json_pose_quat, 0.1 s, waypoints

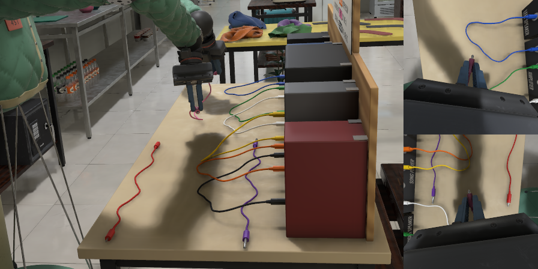R 670 -52 113, 14 -48 -87, -96 -27 0, 11. L 671 392 115, 15 48 -86, 95 -30 0, 11. Base. Camera 946 -1605 567, -16 93 -32, 99 15 -7
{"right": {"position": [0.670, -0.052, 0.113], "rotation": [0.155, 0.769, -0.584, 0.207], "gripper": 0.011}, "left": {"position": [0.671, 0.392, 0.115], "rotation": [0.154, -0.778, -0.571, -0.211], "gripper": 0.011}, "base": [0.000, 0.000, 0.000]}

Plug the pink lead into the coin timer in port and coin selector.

{"right": {"position": [0.664, -0.046, 0.137], "rotation": [0.138, 0.814, -0.520, 0.219], "gripper": 0.000}, "left": {"position": [0.664, 0.364, 0.140], "rotation": [0.136, -0.822, -0.507, -0.222], "gripper": 0.000}, "base": [0.000, 0.000, -0.001]}
